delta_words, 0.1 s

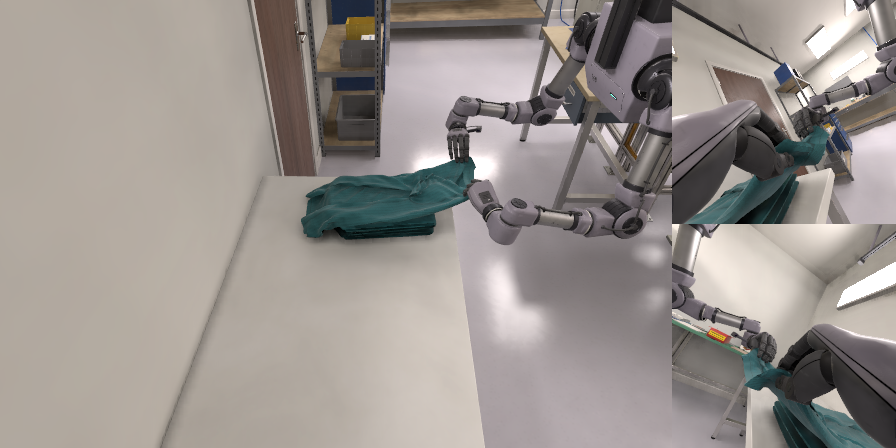R 403 922 1324, -4 60 -80, -19 -79 -58, 0, tips 14 43 122, 21 56 125, 5 56 126, -11 50 122, -29 50 109. L 403 921 1138, -8 60 79, 22 79 -57, 0, tips 14 -40 123, 21 -54 125, 5 -54 126, -11 -49 122, -28 -49 109. Base. Camera 1868, -4 67 74, 100 6 0

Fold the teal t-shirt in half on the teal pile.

R right 0t507537477i498476488m500485493r500499499l500500500 L right 0t507459475i498525487m500514493r500502499l500500500 B492500500
